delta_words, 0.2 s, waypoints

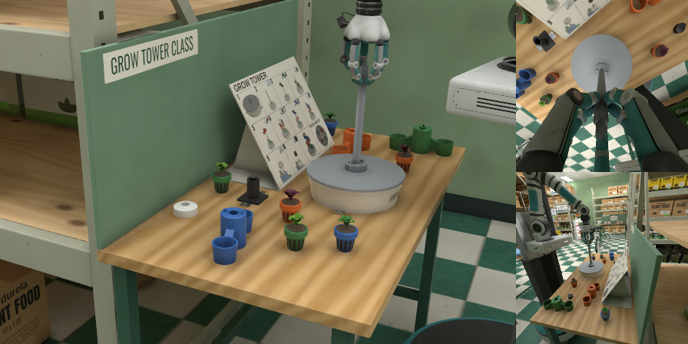R 259 346 1502, 0 100 0, 92 0 -40, 18, tips 0 -17 147, 17 -6 147, 10 14 147, -10 14 147, -17 -6 147. Base. Camera 655, 1 37 93, 100 -2 0

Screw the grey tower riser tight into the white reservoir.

R down 1 cw 21 close 17t500508497i490503496m494491496r506491495l511503495
